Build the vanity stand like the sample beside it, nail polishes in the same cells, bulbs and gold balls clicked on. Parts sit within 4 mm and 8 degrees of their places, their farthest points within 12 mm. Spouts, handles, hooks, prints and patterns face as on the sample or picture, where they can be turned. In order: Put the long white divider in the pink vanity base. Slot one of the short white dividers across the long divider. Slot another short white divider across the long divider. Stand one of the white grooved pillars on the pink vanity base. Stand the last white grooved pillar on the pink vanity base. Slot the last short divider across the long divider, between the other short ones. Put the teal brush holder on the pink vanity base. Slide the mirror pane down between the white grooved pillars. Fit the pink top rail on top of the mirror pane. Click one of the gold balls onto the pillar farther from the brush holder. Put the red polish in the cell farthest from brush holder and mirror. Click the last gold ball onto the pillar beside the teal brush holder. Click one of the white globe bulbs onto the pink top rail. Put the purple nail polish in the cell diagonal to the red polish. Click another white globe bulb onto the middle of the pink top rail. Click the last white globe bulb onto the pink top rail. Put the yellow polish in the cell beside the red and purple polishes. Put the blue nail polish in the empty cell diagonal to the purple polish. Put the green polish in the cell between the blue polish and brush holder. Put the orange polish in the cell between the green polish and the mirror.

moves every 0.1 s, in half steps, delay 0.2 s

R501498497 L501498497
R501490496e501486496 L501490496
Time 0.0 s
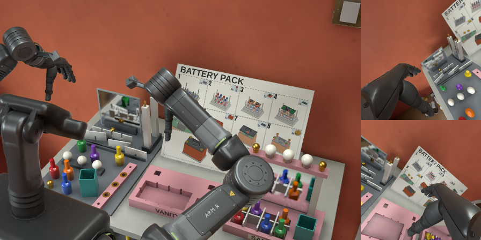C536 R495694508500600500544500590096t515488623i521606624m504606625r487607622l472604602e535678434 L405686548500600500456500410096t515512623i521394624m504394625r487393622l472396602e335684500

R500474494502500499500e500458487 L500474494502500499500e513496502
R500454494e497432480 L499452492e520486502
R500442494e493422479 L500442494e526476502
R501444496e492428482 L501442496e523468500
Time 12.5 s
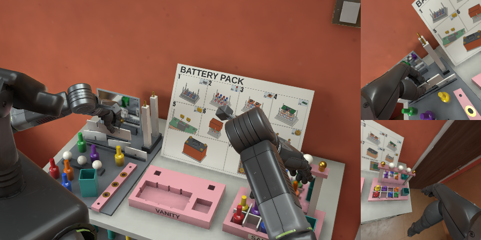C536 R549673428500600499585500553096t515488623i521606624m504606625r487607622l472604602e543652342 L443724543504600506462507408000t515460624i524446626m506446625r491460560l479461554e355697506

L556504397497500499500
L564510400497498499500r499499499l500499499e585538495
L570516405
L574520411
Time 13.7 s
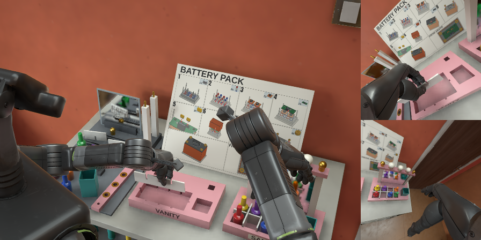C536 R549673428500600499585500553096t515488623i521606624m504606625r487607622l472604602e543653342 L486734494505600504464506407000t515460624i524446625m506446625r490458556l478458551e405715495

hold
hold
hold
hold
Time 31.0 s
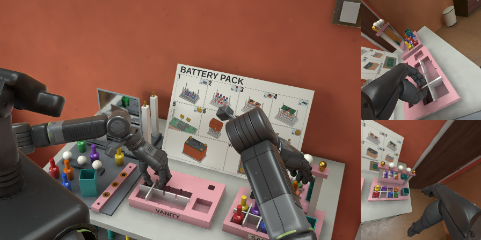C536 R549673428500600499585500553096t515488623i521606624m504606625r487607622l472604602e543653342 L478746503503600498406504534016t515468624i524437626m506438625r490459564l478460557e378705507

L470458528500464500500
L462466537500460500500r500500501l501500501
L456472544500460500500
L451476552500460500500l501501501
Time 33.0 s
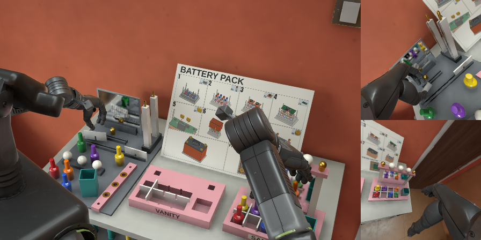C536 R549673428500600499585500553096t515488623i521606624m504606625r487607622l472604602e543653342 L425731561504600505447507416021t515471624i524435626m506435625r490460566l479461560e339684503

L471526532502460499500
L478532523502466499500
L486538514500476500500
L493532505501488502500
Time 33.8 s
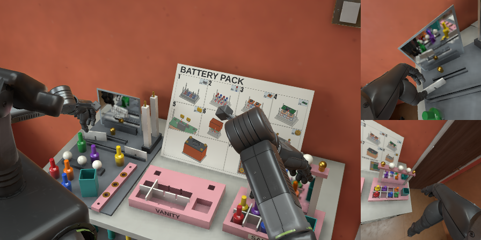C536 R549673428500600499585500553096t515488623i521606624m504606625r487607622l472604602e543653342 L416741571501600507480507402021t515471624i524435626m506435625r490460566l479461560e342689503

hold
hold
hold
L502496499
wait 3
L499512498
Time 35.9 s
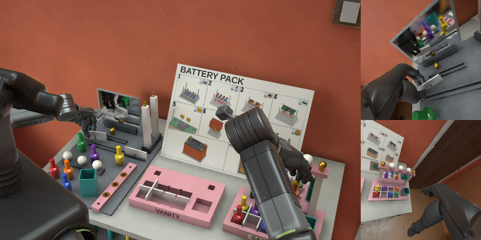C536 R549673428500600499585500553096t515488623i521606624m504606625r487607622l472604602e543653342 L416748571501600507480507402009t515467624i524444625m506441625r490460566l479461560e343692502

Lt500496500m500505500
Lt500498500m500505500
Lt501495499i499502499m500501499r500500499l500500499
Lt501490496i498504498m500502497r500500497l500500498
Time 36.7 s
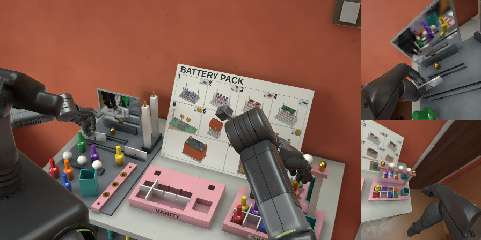C536 R549673428500600499585500553096t515488623i521606624m504606625r487607622l472604602e543653342 L416748571501600507480507402000t515461624i524448626m507446625r490460564l479461557e343692502

L509440490500514500500r500500497l500500498
L518434481500526500500i499507497r500500497l500500498
L530434470500534500500
L540438462500538500500r500499497l500499498
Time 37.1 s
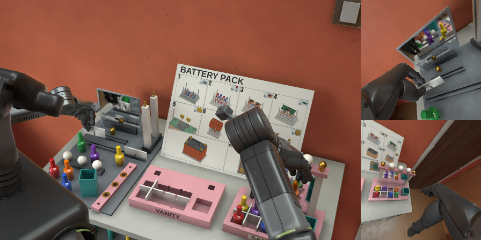C536 R549673428500600499585500553096t515488623i521606624m504606625r487607622l472604602e543653342 L417741570501600507477507403000t515462624i523448626m506446625r491460561l479461555e342690503

L549448453500542500500
L557454445499542498500
L566464436499542498500r499499499l500499499
L573470431500542500500e524506513
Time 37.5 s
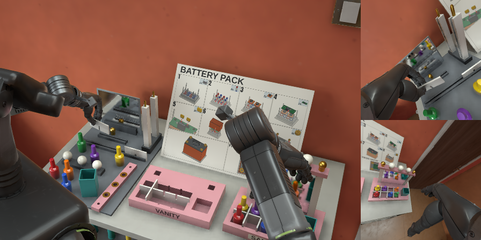C536 R549673428500600499585500553096t515488623i521606624m504606625r487607622l472604602e543652342 L424729563503600507453507412000t515462624i524449625m506446625r491459557l479460552e340685504

L579482425498542501500e535514515
L583490423498542501500r500499499l500499499e542522515
L586500420500540500500e550528514
L585506418499540498500
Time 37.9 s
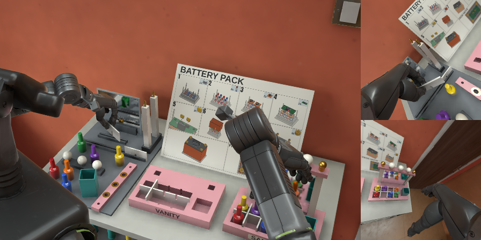C536 R549673428500600499585500553096t515488623i521606624m504606625r487607622l472604602e543653342 L441723547505600505427507432000t515462624i524449625m506446625r490458557l478459551e345686506

L585512418499540498500
L585516418500540500500
L585516418500540500500
L583516419500540500500
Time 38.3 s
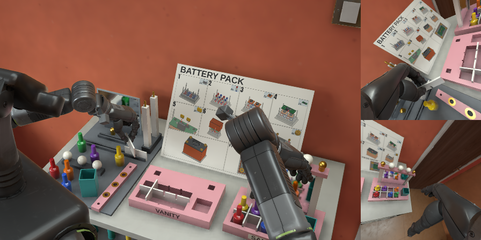C536 R549673428500600499585500553096t515488623i521606624m504606625r487607622l472604602e543653342 L458725531506600503411507456000t515462624i524449625m506446625r490458556l478458551e355692508

L582516421499540498500
L580514422499542498500
L573508431499540498500
L567504433500542500500
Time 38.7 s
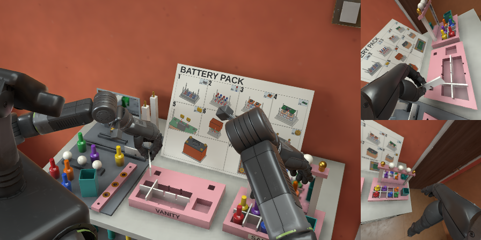C536 R549673428500600499585500553096t515488623i521606624m504606625r487607622l472604602e543653342 L474729517507600501402507479000t515462624i524449625m506446625r490458556l478458551e370699509

L559502440500542500500
L554500449499540498500
L544500458499540498500
L533504467500538500500
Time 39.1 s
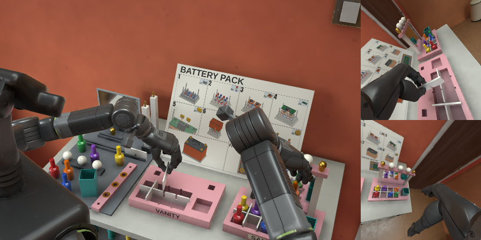C536 R549673428500600499585500553096t515488623i521606624m504606625r487607622l472604602e543653342 L489730502507600499401507512000t515462624i524449625m506446625r490458556l478458551e385701509

L520516478500530500500
L510526486499518498500
L502520495499508498500
L499508498
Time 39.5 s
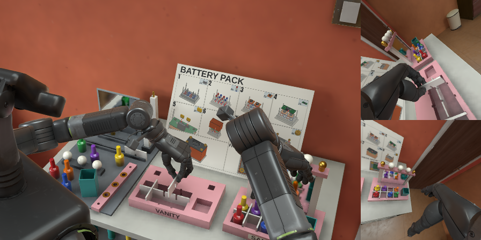C536 R549673428500600499585500553096t515488623i521606624m504606625r487607622l472604602e543653342 L496732496506600498406507533000t515462624i524449625m506446625r490458556l478458551e395702507

hold
hold
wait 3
L494498502
hold
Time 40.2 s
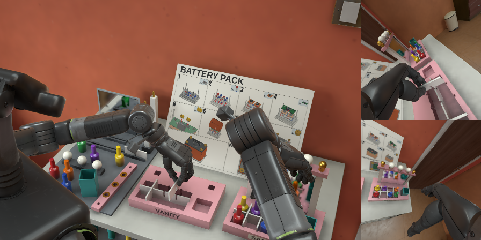C536 R549673428500600499585500553096t515488623i521606624m504606625r487607622l472604602e543653342 L496735496507600497407507536000t515462624i524449625m506446625r490458556l478458551e395703507

hold
hold
hold
L499502498498496501500
L500506500496492501500
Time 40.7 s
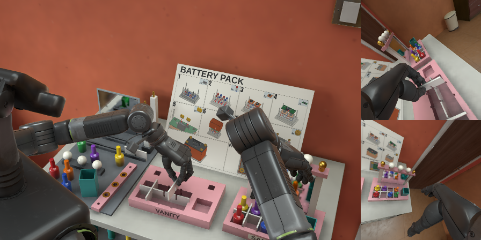C536 R549673428500600499585500553096t515488623i521606624m504606625r487607622l472604602e543653342 L496735496507600497407507536000t515462624i524449625m506446625r490458556l478458551e395703507

L502510499494490502500
L502510499494490502500
L500510500496492501500
L498510501
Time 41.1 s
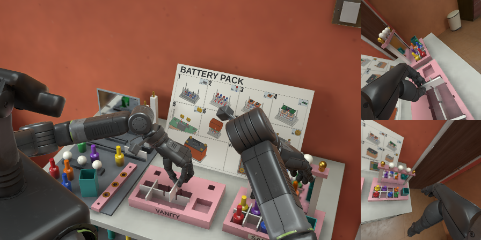C536 R549673428500600499585500553096t515488623i521606624m504606625r487607622l472604602e543653342 L496737496506600495405507531000t515462624i524449625m506446625r490458556l478458551e395704506

L497512499
L497510497508500497500
L496508495512500493500
L497506497511500494500i497508497m500505498r500499500
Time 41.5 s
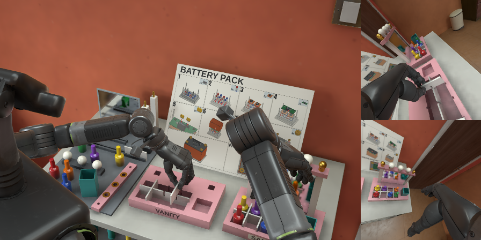C536 R549673428500600499585500553096t515488623i521606624m504606625r487607622l472604602e543653342 L497739496506600494404507529000t515462624i524449625m506446625r490458556l478458551e395705505

L496510499506500498500
L497510499
L497506497
L497502497498500501500
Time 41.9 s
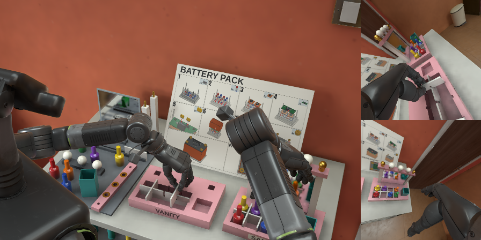C536 R549673428500600499585500553096t515488623i521606624m504606625r487607622l472604602e543653342 L496741495508600500405508529000t515462624i523449626m506446625r490457556l478458551e393706505

L498502501492500503500
L499506504489500504500
L501506504491500503500
L499508503
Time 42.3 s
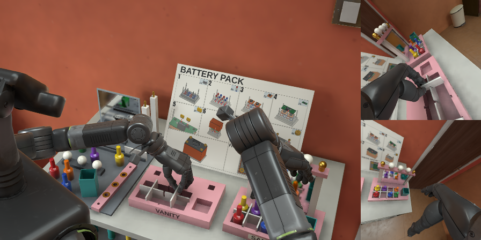C536 R549673428500600499585500553096t515488623i521606624m504606625r487607622l472604602e543653342 L496743495507600497405507529000t515462624i523449626m506446625r490457556l478458551e394707505

L498510501
L497512499
L497510499
L497510499
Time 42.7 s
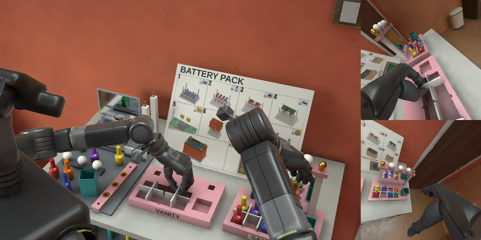C536 R549673428500600499585500553096t515488623i521606624m504606625r487607622l472604602e543653342 L497745496506600494404507528000t515462624i523449626m506446625r490457556l478458551e394707504

L498510501e498498501
L498510501
hold
L497502499
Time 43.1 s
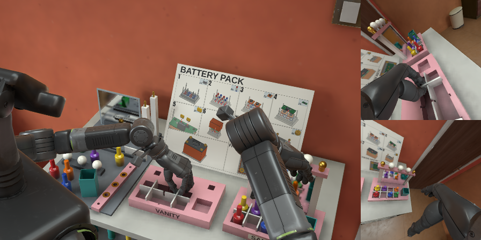C536 R549673428500600499585500553096t515488623i521606624m504606625r487607622l472604602e543653342 L497747496506600494404507529000t515462624i523449626m506446625r490457556l478458551e394708504

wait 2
Lt501493498i499505498m500503499
Lt500499500i500501500m500501500
Lt500501500i500499500m500499500
Lt500501500i500498500m500498500
Lt500502500i500498500m500497500
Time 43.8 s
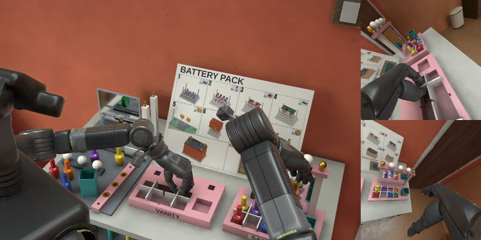C536 R549673428500600499585500553096t515488623i521606624m504606625r487607622l472604602e543653342 L497748496506600494404507528001t514463624i524448626m506446625r490457556l478458551e394708504

Lt500502500i500497500m500497500
Lt501507500i500491500m500494500r500502502l500501502
Lt501505500r500501504l500501503
Lt501502500m500496500r500503505l501502506
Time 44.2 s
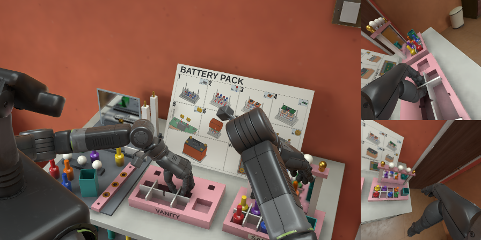C536 R549673428500600499585500553096t515488623i521606624m504606625r487607622l472604602e543653342 L496748496506600494404507528005t514465624i524446626m506443625r490457556l478458551e394708504

Lr500501506l500500504
L498490501l500500502
L498470501r500499503l500500502
L495450510500502500500t500504500i500496500m500496500r500500502
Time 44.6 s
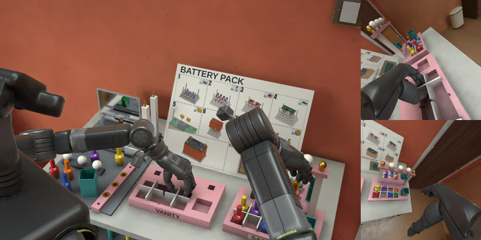C536 R549673428500600499585500553096t515488623i521606624m504606625r487607622l472604602e543652342 L496748496506600494404507529015t515469624i524438626m506438625r490460563l478460556e394708504

L486438531500504500500t500510500i500491500m500490500r500500502
L473434554501506502500i500491500l500500501
L461434576503508503500
L457436586503508503500l501500501
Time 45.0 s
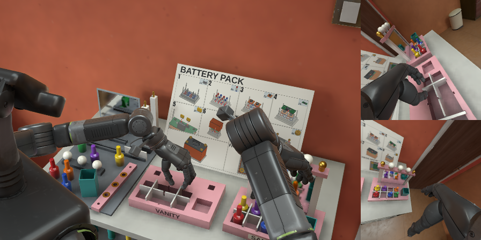C536 R549673428500600500585500553096t515488623i521606624m504606625r487607622l472604602e543652342 L496740498505600494405507530023t515472624i524434626m506434625r490460565l478460558e394704506

L455436588503508501500
L456430590503506501500
L457428588501506502500l500501501
L459428585501506502500
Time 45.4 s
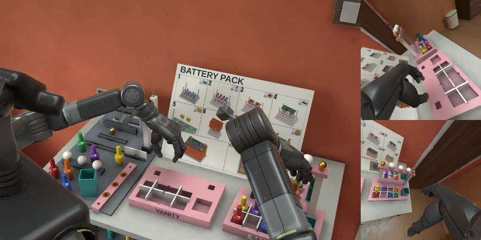C536 R549673428500600499585500553096t515488623i521606624m504606625r487607622l472604602e543652342 L487726517504600496407505536035t515478624i524428626m506428625r490459566l479460559e391696511

L459428585503506501500
L459428585503504503500
L457428588503506503500
L460434585503506503500
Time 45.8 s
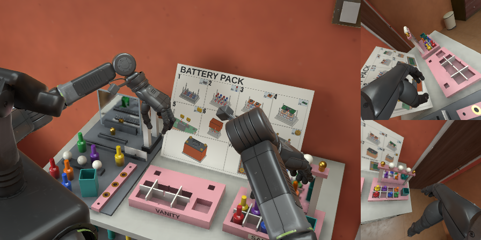C536 R549673428500600499585500553096t515488623i521606624m504606625r487607622l472604602e543652342 L480713532503600497408504539035t515478624i524428626m506428625r490459566l479461560e391687514

L463450579503508503500
L467474563503508503500
L478506538
L489522517503502501500
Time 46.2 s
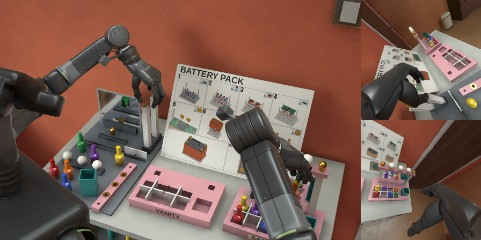C536 R549673428500600499585500553096t515488623i521606624m504606625r487607622l472604602e543652342 L471700551501600498410501544035t515478624i524428626m506428625r490459566l479461560e396676516

L496518506
L498506501
hold
hold
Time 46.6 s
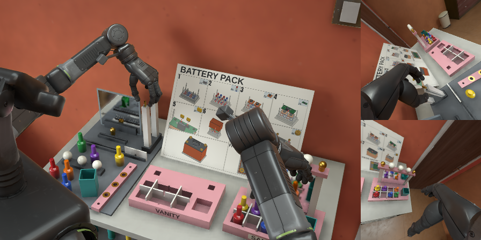C536 R549673428500600499585500553096t515488623i521606624m504606625r487607622l472604602e543652342 L469703555500600500411500545035t515478624i524428626m506428625r490459566l479461560e398674516

hold
hold
hold
L499498496
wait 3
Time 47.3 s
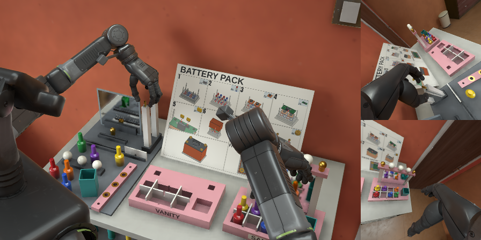C536 R549673428500600499585500553096t515488623i521606624m504606625r487607622l472604602e543652342 L469703555500600500411500545035t515478624i524428626m506428625r490459566l479461560e397674516

L497506499
L497516499
L497528499
L500534500e495512498
L500534500
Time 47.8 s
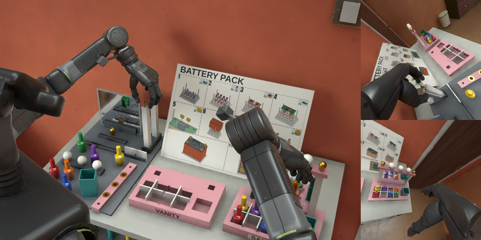C536 R549673428500600499585500553096t515488623i521606624m504606625r487607622l472604602e543652342 L469705555500600500411500545035t515478624i524428626m506428625r490459566l479461560e397675516

L497526499
L499514498
hold
hold
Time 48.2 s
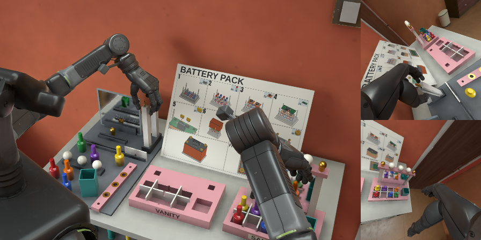C536 R549673428500600499585500553096t515488623i521606624m504606625r487607622l472604602e543653342 L469711555500600500411500545035t515478624i524428626m506428625r490459566l479461560e396678516

Lt500498500i500504500m500503500
Lt500495500i500506500m500505500
Li500507500m500505500
Lt500496500i500507499m500505500
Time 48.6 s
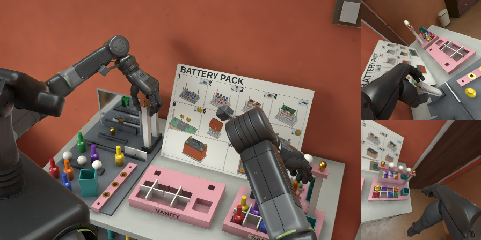C536 R549673428500600499585500553096t515488623i521606624m504606625r487607622l472604602e543653342 L469713555500600500411500545032t515477624i524430626m506430625r490459566l479461560e396678516

Lt500496500i500507499m500505500
Li500506500m500505500
Lt500496500m500505500
Lt500499500i500499500m500505500
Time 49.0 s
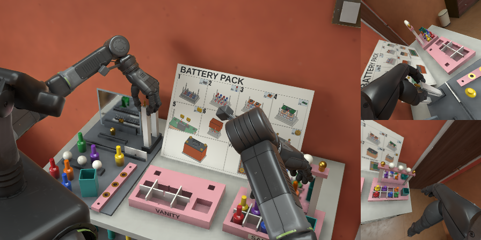C536 R549673428500600499585500553096t515488623i521606624m504606625r487607622l472604602e543653342 L469713555500600500411500545019t515472624i524439625m506436625r490459566l479461560e396678516

Lt500501500m500505500
Lt500497499i500503499m500501499
Lt500490498i499506499m500502498r500500499l500499498
Lt501484496i499509498m500504497r500500497l501500497
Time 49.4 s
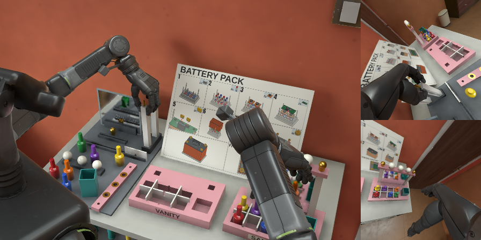C536 R549673428500600499585500553096t515488623i521606624m504606625r487607622l472604602e543653342 L469713555500600500411500545017t515472625i524439625m506440626r490459566l479461560e396678516

L497496499t501484496m499506498l501500497
L497480499r500500497l501500497
L497462499i498508497m499507497r500500497
L499446498i498509497l500500498
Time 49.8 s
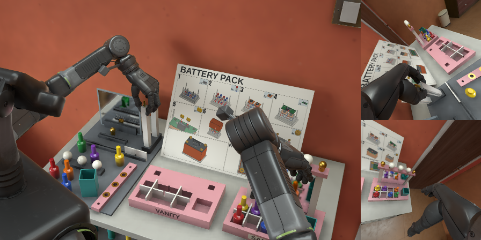C536 R549673428500600499585500553096t515488623i521606624m504606625r487607622l472604602e543653342 L469712555500600500411500545014t515470624i524441626m506440625r490460563l479461557e396678516

L502438493501500497500r500500497l500500498
L515438476502498495500
L530444455503496490500m500506498r499500497l500499498
L546466434503496490500
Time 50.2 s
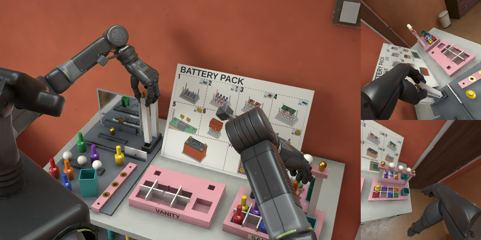C536 R549673428500600499585500553096t515488623i521606624m504606625r487607622l472604602e543653342 L470702554501600500411501545014t515470624i524441626m506441625r491460560l479461554e397674516

L556486420503496490500e493522498
L563500411503498490500m500506497r500499499l500499499e501526496
L565508410503498490500e508528493
L565512410503498490500e516528490
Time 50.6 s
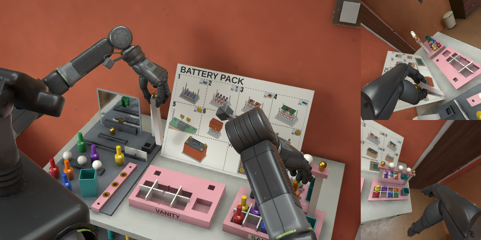C536 R549673428500600499585500553096t515488623i521606624m504606625r487607622l472604602e543653342 L478696543506600502410505543014t515470624i524441626m506440625r490460558l479460552e395676516

L564514413503496490500r500499499l500499499e522526490
L563514411502496493500e528524488
L563512411502496493500e534520488
L565504410503498490500r500498499
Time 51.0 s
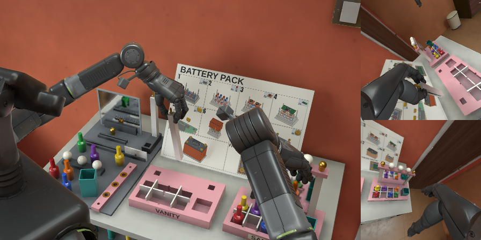C536 R549673428500600499585500553096t515488623i521606624m504606625r487607622l472604602e543652342 L494699523513599505409510541014t515470624i524441626m506441625r490458557l478458551e397682515

L562502414505498490500
L555500423504496488500
L544504435504496488500
L526516461
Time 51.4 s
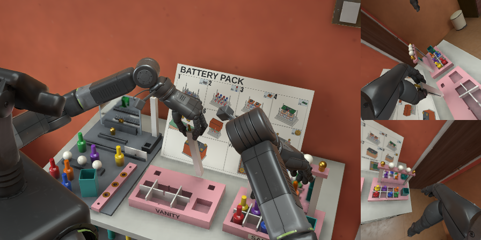C536 R549673428500600499585500553096t515488623i521606624m504606625r487607622l472604602e543653342 L507701506518598508409514539014t515470624i524441626m506441625r490457556l478458551e405685512

L510528481
L501522496499498498500
hold
hold
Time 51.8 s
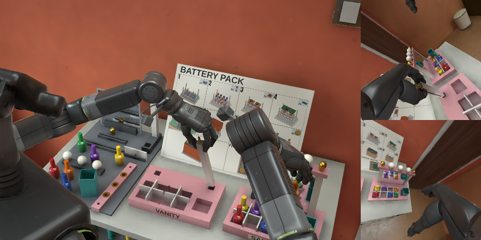C536 R549673428500600499585500553096t515488623i521606624m504606625r487607622l472604602e543653342 L513705498522597509409517538014t515470624i524441626m506441625r490456556l478458551e409689509

hold
Lt503486496
L496498501
L497498503
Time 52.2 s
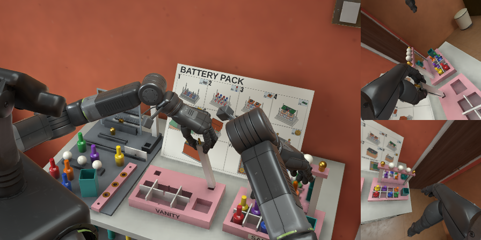C536 R549673428500600499585500553096t515488623i521606624m504606625r487607622l472604602e543653342 L513705498523597509409518537014t515470624i524441626m506441625r490456556l478458551e408690509

hold
L496496501
hold
hold
